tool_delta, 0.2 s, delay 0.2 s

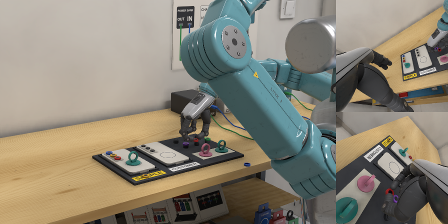R 83 490 1404, 0 100 0, -82 0 -57, 5, tips 18 32 107, 18 59 108, 7 44 66. L 129 206 1152, 0 100 0, 86 0 -52, 96, tips 15 12 123, 21 -106 124, 4 -106 125. Base. Camera 1373, 0 28 96, 100 -2 0

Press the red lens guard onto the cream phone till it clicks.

R478576495500500500495t500506497i501493496m500500497 L500500500 B500500500
